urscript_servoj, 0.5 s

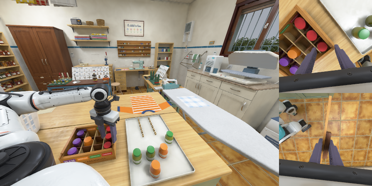R joints 147 64 -119 118 121 -101 4, 339 -300 296, 0 -1 -100, 73 -69 0, 19. L joints 83 106 -78 134 94 -92 52, 260 424 131, 0 1 -100, 41 -91 -1, 58. Torso joints 390. Base. Head 46 25. Camera 134 66 543, 64 65 -42, 72 -70 0
servoj([2.5733, 1.1214, -2.0687, 2.0527, 2.1184, -1.7698, 0.0637]) # right
rq_move(217) # right
servoj([1.4493, 1.8447, -1.3695, 2.3314, 1.6436, -1.6127, 0.9105]) # left
rq_move(139) # left
set_torso([0.390])
set_base([0.000, 0.000, 0.0000])
set_head([0.7977, 0.4295])

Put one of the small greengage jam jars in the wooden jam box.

servoj([2.5741, 1.1214, -2.0680, 2.0514, 2.1200, -1.7710, 0.0632]) # right
rq_move(255) # right
servoj([1.3994, 1.3979, -1.3365, 2.3054, 1.5895, -1.6357, 1.4720]) # left
set_head([0.7952, 0.4303])
